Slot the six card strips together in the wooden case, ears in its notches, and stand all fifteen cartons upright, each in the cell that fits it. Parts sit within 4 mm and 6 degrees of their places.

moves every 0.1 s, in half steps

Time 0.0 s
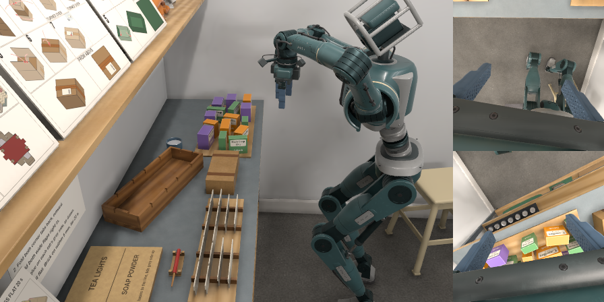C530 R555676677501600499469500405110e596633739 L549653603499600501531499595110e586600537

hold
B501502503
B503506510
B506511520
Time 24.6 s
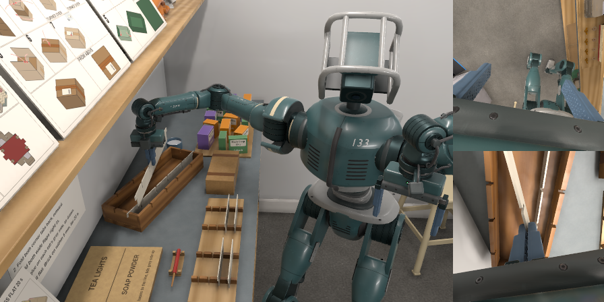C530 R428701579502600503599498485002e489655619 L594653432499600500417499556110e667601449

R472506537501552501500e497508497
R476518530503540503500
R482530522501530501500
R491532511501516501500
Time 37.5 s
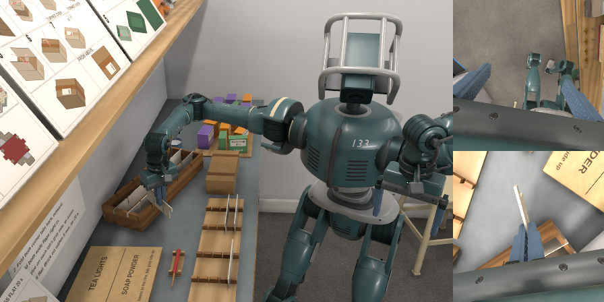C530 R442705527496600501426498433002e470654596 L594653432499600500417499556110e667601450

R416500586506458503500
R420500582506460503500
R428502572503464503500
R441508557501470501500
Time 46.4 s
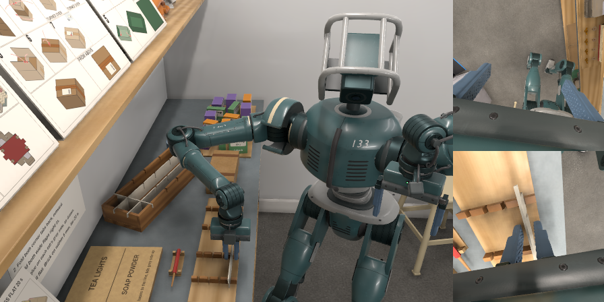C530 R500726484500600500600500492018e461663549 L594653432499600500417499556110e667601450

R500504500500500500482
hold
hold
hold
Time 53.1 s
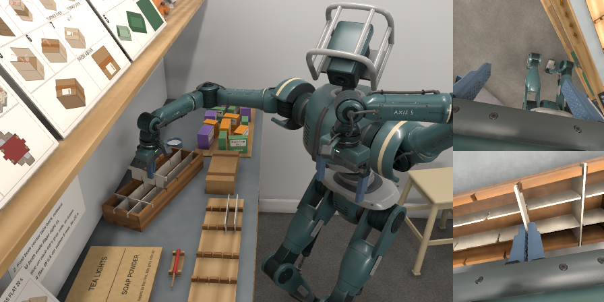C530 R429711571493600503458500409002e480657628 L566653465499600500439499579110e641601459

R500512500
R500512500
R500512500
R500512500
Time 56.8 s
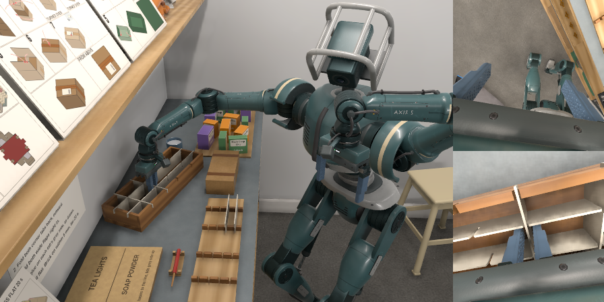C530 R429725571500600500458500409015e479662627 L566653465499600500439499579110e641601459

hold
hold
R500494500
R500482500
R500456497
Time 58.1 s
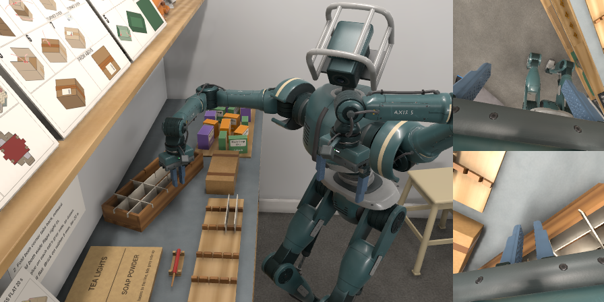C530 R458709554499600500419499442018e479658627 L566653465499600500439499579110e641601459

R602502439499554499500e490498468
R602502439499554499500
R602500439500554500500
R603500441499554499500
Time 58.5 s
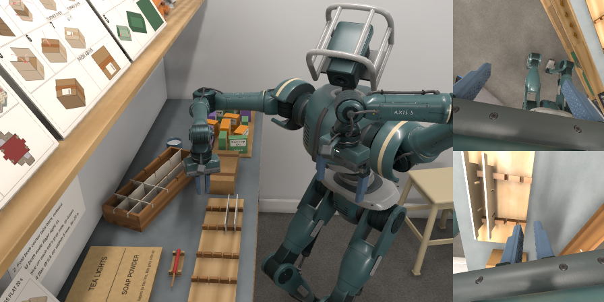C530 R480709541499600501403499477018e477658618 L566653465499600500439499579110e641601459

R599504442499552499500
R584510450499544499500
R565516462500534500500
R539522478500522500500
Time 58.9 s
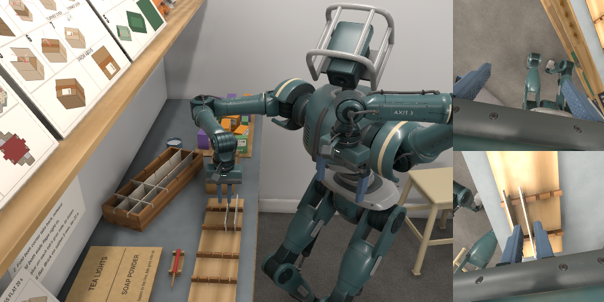C530 R496711532499600501400499506018e475660605 L566653465499600500439499579110e641601459

R517522489
R506514497499502499500
R500504500
hold
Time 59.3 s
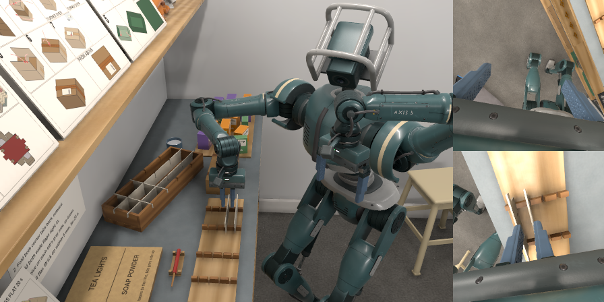C530 R497714531500600500400500509018e476661603 L566653465499600500439499579110e641601459

hold
R506508503
R515518508
R526532511
R533542513
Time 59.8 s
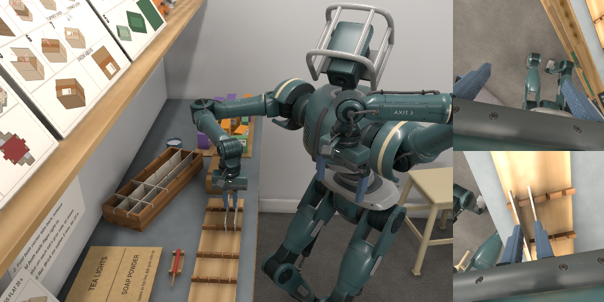C530 R500717532500600500400500509018e476663603 L566653465499600500439499579110e641601459

R524546508e501516504
R510542505
R501530501
R500520500
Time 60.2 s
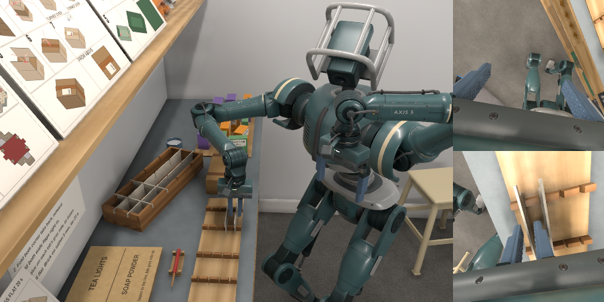C530 R503726534500600500400500509018e476667604 L566653465499600500439499579110e641601459

R500508500
R500502500500500500482
hold
hold
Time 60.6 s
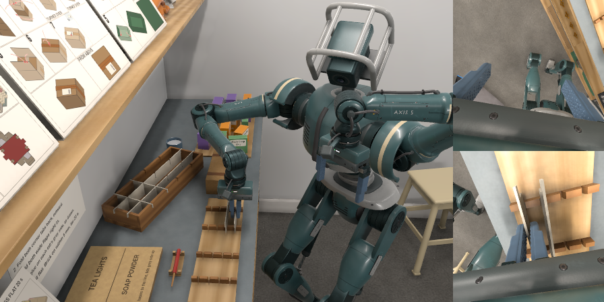C530 R503727534500600500400500509004e476667604 L566653465499600500439499579110e641601459

hold
R500498500
R500486500
R500470500
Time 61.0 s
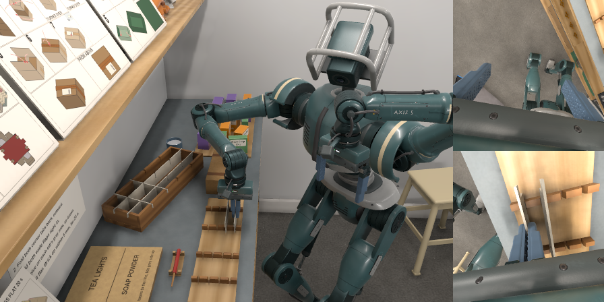C530 R504726534500600500400500509002e476667604 L566653465499600500439499579110e641601459

R500444500
R496422504500498500500
R482416525500488500500
R467426550501478501500
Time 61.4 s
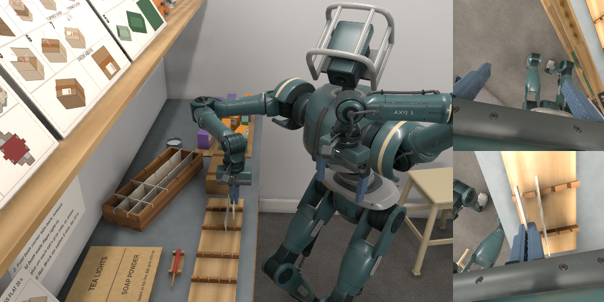C530 R502711536500600500400500505002e476660606 L566653465499600500439499579110e641601459

R447456578503466503500
R434484596503458503500
R426498606504454502500
R425500607504454502500
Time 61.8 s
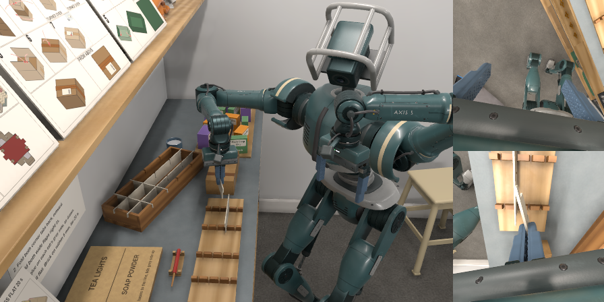C530 R489705555498600501403498477002e480657629 L566653465499600500439499579110e641601459

R426500606504452502500
R426500606504452502500
R426500606506452503500
R426500606506452503500
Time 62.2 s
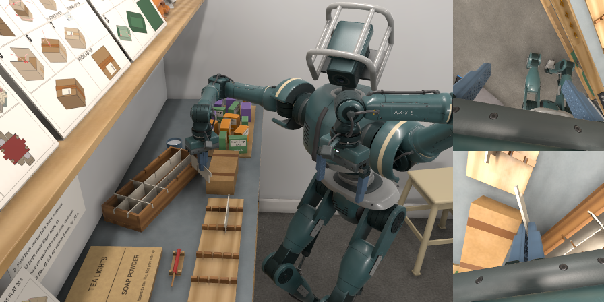C530 R473705577496600502417498445002e491656650 L566653465499600500439499579110e641601459

R426500606504452502500
R425500604504452502500
R429500600504454502500
R435500592504458502500
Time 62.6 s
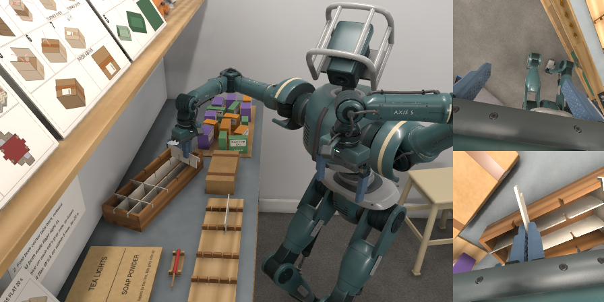C530 R457705600495600502440499420002e502654661 L566653465499600500439499579110e641601459

R447506576504466502500
R459514559504474502500
R476520533504484502500
R489520515501492501500
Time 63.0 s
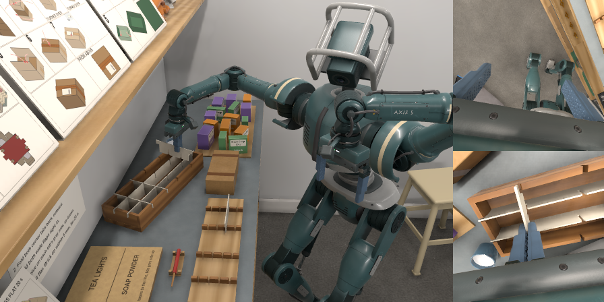C530 R448708612493600503457500410002e505654664 L566653465499600500439499579110e641601459

hold
R500502500
hold
hold
R500502500
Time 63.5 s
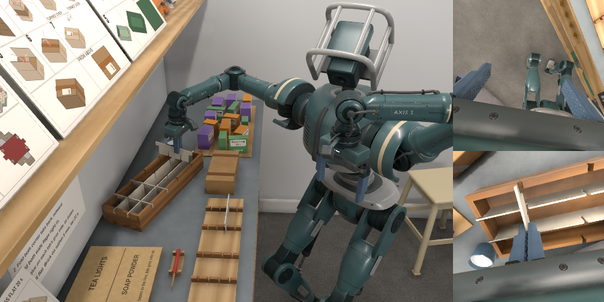C530 R448709613493600503458500409002e505654664 L566653465499600500439499579110e641601459

R500506497
R500510497
R500510497
R500512500
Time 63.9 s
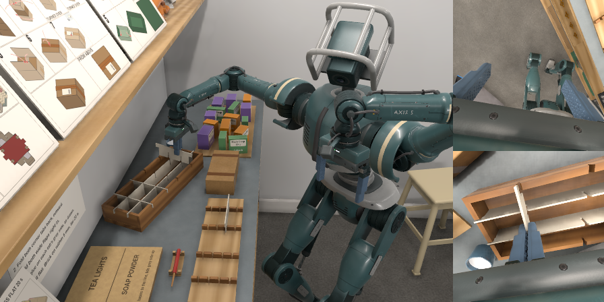C530 R448711612493600503458500409002e505654664 L566653465499600500439499579110e641601459

R500512500
R500512500
R500510500
R500510500
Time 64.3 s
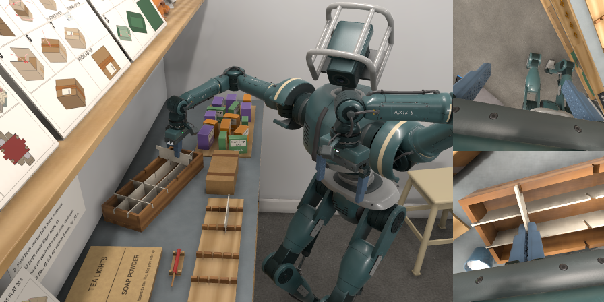C530 R448714612493600503458500409002e505654664 L566653465499600500439499579110e641601459

R500512500
R503512500499500499500
R504510499
R504510499499500496500
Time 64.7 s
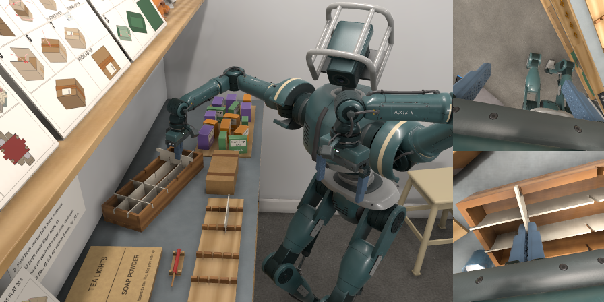C530 R448716612494600503458500409002e505654664 L566653465499600500439499579110e641601459

R501510499498500491500
R501512499496500490500
R500512500496500493500
R500512500497498494500
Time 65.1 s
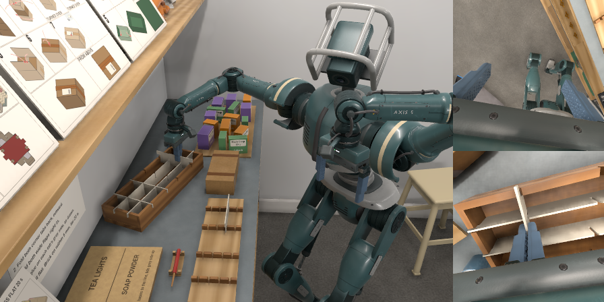C530 R448718612499600500458500409002e504654663 L566653465499600500439499579110e641601459

R500512500
R499512501
R499512501
R500512500
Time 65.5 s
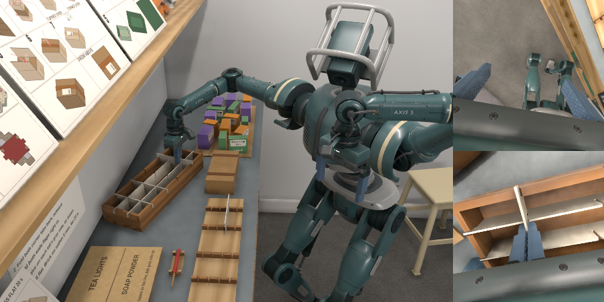C530 R448721613500600500458500409002e503655662 L566653465499600500439499579110e641601459

R500512500
R499510499
R500510500
R500512500499500499500
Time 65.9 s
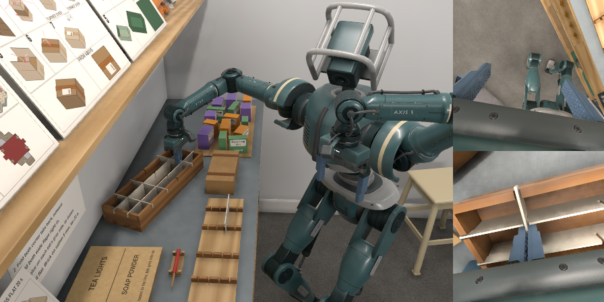C530 R448723613500600500458500409002e503655662 L566653465499600500439499579110e641601459

R500512500
R500512500
R500512500
R500512500
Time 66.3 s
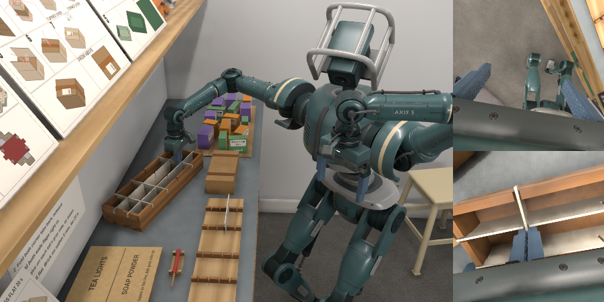C530 R448725612500600499458500409002e503655662 L566653465499600500439499579110e641601459

hold
R499502501500500500500
hold
hold
R500502500
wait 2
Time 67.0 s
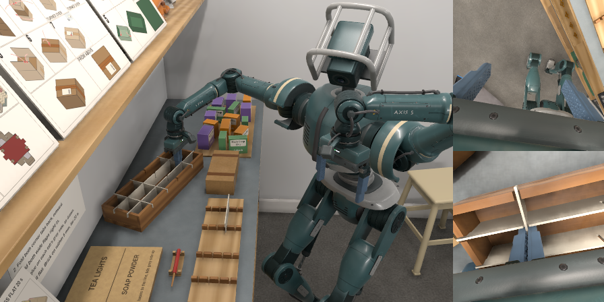C530 R448725613500600499458500409002e503655662 L566653465499600500439499579110e641601459

R500502500500500500513
hold
hold
hold
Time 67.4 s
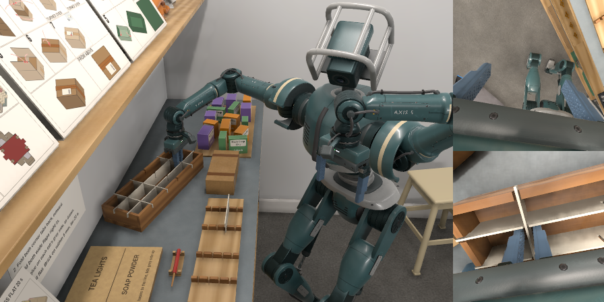C530 R448725613500600499458500409015e503655662 L566653465499600500439499579110e641601459

hold
R500490500
R500478500
R501452499
R502428496
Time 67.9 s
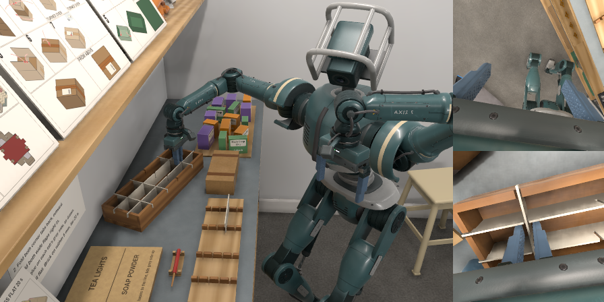C530 R448720612500600499458500409015e503655663 L566653465499600500439499579110e641601459

R515432470500514500500
R534454434501530499500
R549476403501542499500
R556492389500548500503
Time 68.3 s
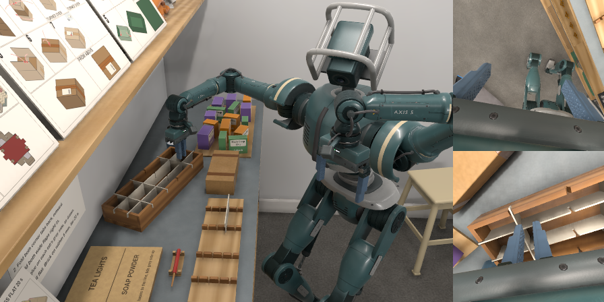C530 R454709600501600500442500419015e500655660 L566653465499600500439499579110e641601459

R559500386500550500500
R559500386500550500500
R559500386500550500500e446514430
R559500386497550500500e448512420
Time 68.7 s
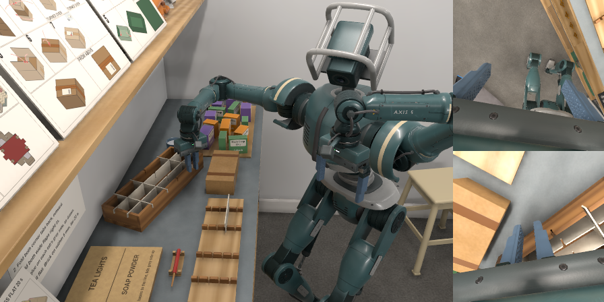C530 R467709576500600501417501444018e489659647 L566653465499600500439499579110e641601459

R557500385497550500500e450508413
R559502386500550500500
R559500386500550500500
R557500388499550501500
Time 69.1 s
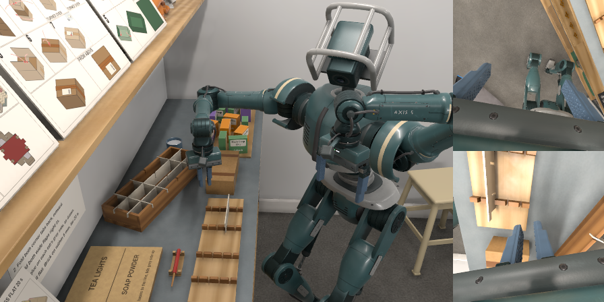C530 R479709552500600501403501478018e479661626 L566653465499600500439499579110e641601459

R553504397499546501500
R546512411499540499500
R531522439499528499500
R514526471499514501500
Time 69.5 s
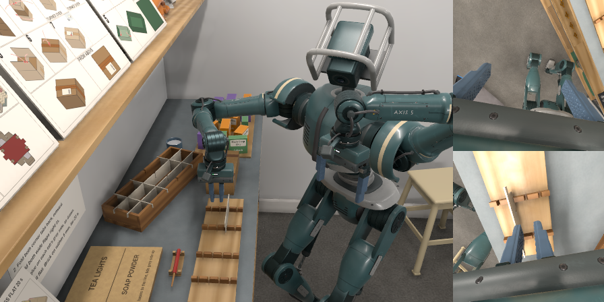C530 R489711533501600501400501506018e476664606 L566653465499600500439499579110e641601459

R503520492
R501508499
R500502500499500499500
hold
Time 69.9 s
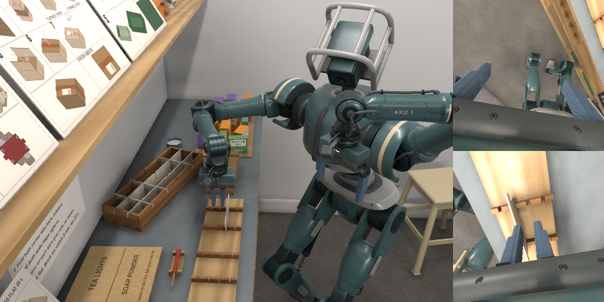C530 R490714532500600500400500508018e476665605 L566653465499600500439499579110e641601459

hold
R507504505
R515512511
R525526518
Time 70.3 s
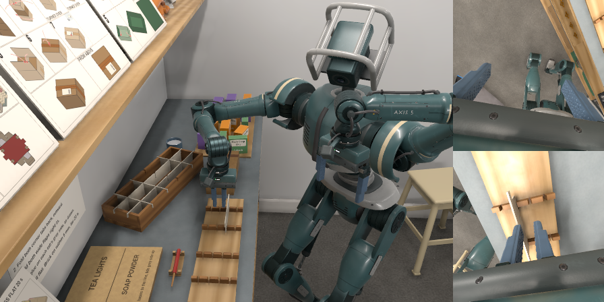C530 R491715533500600500400500508018e476666606 L566653465499600500439499579110e641601459

R534538526
R529544522
R515544511
R506536503
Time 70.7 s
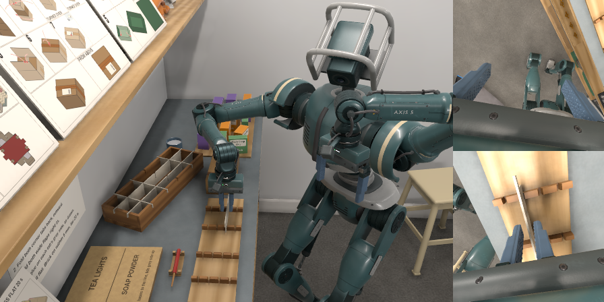C530 R496724537500600500400500508018e477670610 L566653465499600500439499579110e641601459

R500524500
R500510500
R500504500500500500482
hold
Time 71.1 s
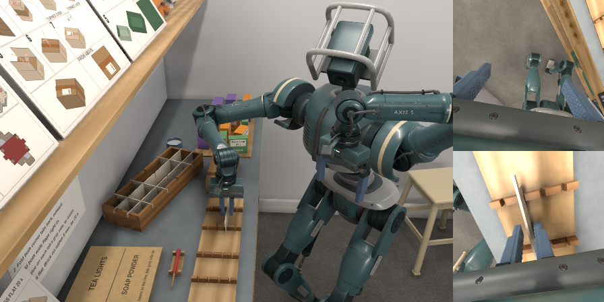C530 R497727537500600500400500508016e477671610 L566653465499600500439499579110e641601459

hold
hold
hold
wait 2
R500490500
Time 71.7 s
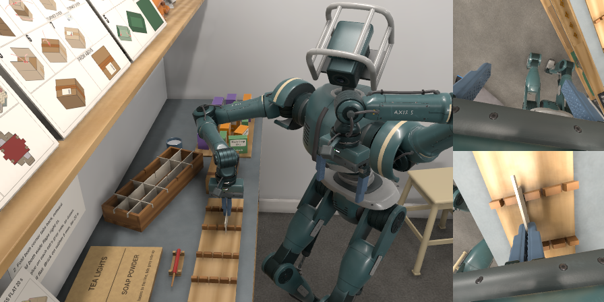C530 R496727537500600500400500508002e477671610 L566653465499600500439499579110e641601459

R500478500
R500456500
R500434500
R490420509500508500500
